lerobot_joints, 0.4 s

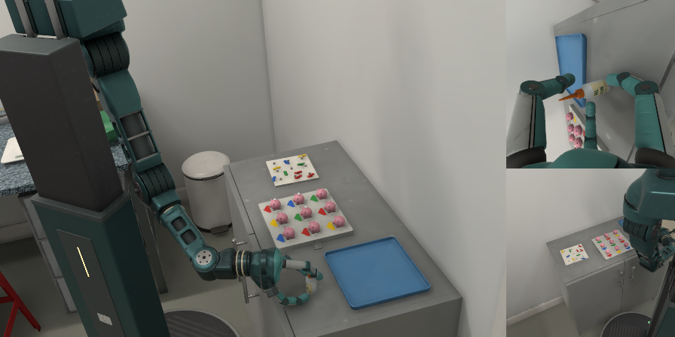R joints 118 18 56 107 -50 87, 4 -539 42, 46 -68 -57, 5 66 -75, 56, tips 0 -36 153, 32 18 153, -32 18 152. Torso joints 706. Base. Camera -816 -923 943, 72 44 -53, 46 -88 -11
{"j1.pos": 118.1, "j2.pos": 17.8, "j3.pos": 56.3, "j4.pos": 107.4, "j5.pos": -49.8, "j6.pos": 86.7, "grip.pos": 38, "thumb_x.pos": 0.0, "thumb_y.pos": -36.5, "thumb_z.pos": 152.6, "index_x.pos": 31.5, "index_y.pos": 18.2, "index_z.pos": 152.5, "middle_x.pos": -31.8, "middle_y.pos": 18.4, "middle_z.pos": 152.3, "t1.pos": 706.1, "forward.pos": 0.0, "left.pos": 0.0, "turn_left.pos": 0.0}

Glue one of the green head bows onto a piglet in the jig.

{"j1.pos": 121.2, "j2.pos": 13.7, "j3.pos": 71.8, "j4.pos": 97.1, "j5.pos": -50.4, "j6.pos": 101.9, "grip.pos": 51, "thumb_x.pos": 0.0, "thumb_y.pos": -46.3, "thumb_z.pos": 152.6, "index_x.pos": 40.3, "index_y.pos": 23.1, "index_z.pos": 152.5, "middle_x.pos": -39.6, "middle_y.pos": 23.3, "middle_z.pos": 152.3, "t1.pos": 706.1, "forward.pos": 0.0, "left.pos": 0.0, "turn_left.pos": 0.0}
